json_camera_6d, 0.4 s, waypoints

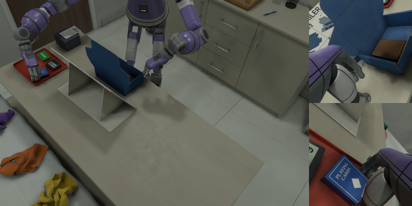R -673 -164 1532, -20 71 67, 58 64 -51, 74, tips 15 2 125, 21 91 125, 4 92 125, -12 92 122. L -6 -147 1396, -3 64 77, 97 -16 17, 32, tips 15 -23 124, 21 -70 125, 4 -71 125, -13 -71 122. Base. Camera 1121, 3 -64 -77
{"right": {"position": [-0.673, -0.164, 1.532], "rotation": [0.793, -0.288, 0.537, 0.577, 0.638, -0.510], "gripper": 0.074, "thumb": [0.015, 0.002, 0.125], "index": [0.021, 0.091, 0.125], "middle": [0.004, 0.092, 0.125], "ring": [-0.012, 0.092, 0.122]}, "left": {"position": [-0.006, -0.147, 1.396], "rotation": [-0.227, -0.752, 0.619, 0.974, -0.156, 0.167], "gripper": 0.032, "thumb": [0.015, -0.023, 0.124], "index": [0.021, -0.070, 0.125], "middle": [0.004, -0.071, 0.125], "ring": [-0.013, -0.071, 0.122]}, "base": [0.000, 0.000, 0.000]}

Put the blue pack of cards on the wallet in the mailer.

{"right": {"position": [-0.673, -0.160, 1.537], "rotation": [0.793, -0.288, 0.536, 0.577, 0.638, -0.510], "gripper": 0.074, "thumb": [0.015, 0.002, 0.125], "index": [0.021, 0.090, 0.125], "middle": [0.004, 0.091, 0.125], "ring": [-0.012, 0.092, 0.122]}, "left": {"position": [-0.006, -0.147, 1.396], "rotation": [-0.227, -0.752, 0.619, 0.974, -0.156, 0.167], "gripper": 0.032, "thumb": [0.015, -0.023, 0.124], "index": [0.020, -0.070, 0.125], "middle": [0.004, -0.071, 0.125], "ring": [-0.013, -0.071, 0.122]}, "base": [0.000, 0.000, 0.000]}
